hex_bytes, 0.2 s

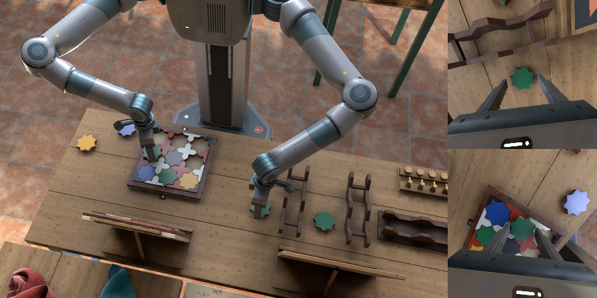R -277 1371 851, 0 100 0, -17 0 99, 69. L 116 1388 638, 0 100 0, -29 0 -96, 84. Base. Camera 1429, -1 85 53, 100 1 0

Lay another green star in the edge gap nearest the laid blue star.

7FD8028758008008008AE8087FA888800800800571800800800
